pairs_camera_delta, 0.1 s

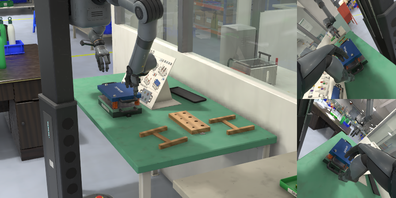R -79 -50 2131, -7 85 52, -41 -50 76, 59, tips 17 9 124, 27 85 125, 6 85 125, -13 40 67. L -260 -171 2478, 11 98 17, -41 -11 91, 59, tips 17 -9 124, 27 -85 125, 6 -85 125, -13 -40 66. Base. Camera 828, -1 -94 -33

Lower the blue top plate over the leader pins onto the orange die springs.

R: position x=+9 y=-9 z=-25 grip=+3 thumb thumb_x=+0 thumb_y=-2 thumb_z=+0 index index_x=+0 index_y=+1 index_z=+0 middle middle_x=+0 middle_y=+2 middle_z=+0 ring ring_x=+0 ring_y=+0 ring_z=+0 | L: position x=-16 y=-21 z=+10 rotation rx=-0.1 ry=+0.0 rz=+0.1 grip=+3 thumb thumb_x=+0 thumb_y=+2 thumb_z=+0 index index_x=+0 index_y=-1 index_z=+0 middle middle_x=+0 middle_y=-1 middle_z=+0 ring ring_x=+0 ring_y=+0 ring_z=+0 | base forward=+0 left=+0 turn_left=+0.0
